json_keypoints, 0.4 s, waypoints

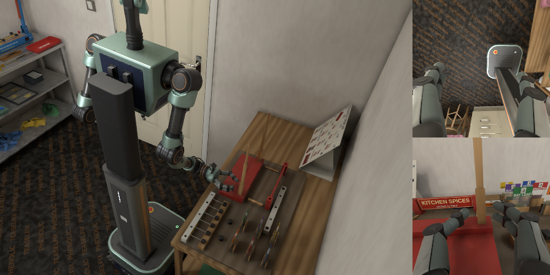R 173 -459 105, 7 -100 -1, -100 -7 0, 41, tips 0 -30 146, 12 28 147, -12 28 147. L 242 256 185, 0 4 -100, -5 -100 -4, 126, tips 0 75 145, 12 -74 147, -12 -74 147. Base. Camera -807 -865 1329, 64 38 -66, 55 -84 5
{"right": {"points": [164.2, -338.8, 106.9, 202.9, -456.4, 105.4, 142.1, -460.6, 105.4], "thumb": [0.0, -29.7, 145.7], "index": [11.5, 28.3, 146.7], "middle": [-11.5, 28.4, 147.0]}, "left": {"points": [242.0, 250.4, 305.2, 238.5, 182.8, 182.1, 245.5, 328.6, 188.5], "thumb": [0.0, 75.1, 145.4], "index": [11.5, -74.1, 146.5], "middle": [-11.5, -74.1, 146.5]}, "base": [0.0, 0.0, 0.000]}

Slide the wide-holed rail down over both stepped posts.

{"right": {"points": [103.9, -350.6, 134.2, 142.3, -468.4, 133.9, 84.1, -471.1, 113.5], "thumb": [0.0, -29.9, 145.6], "index": [11.5, 28.6, 146.6], "middle": [-11.5, 28.9, 146.9]}, "left": {"points": [241.7, 250.8, 305.1, 238.2, 183.2, 182.1, 245.2, 329.0, 188.5]}, "base": [-0.2, 0.1, 0.000]}
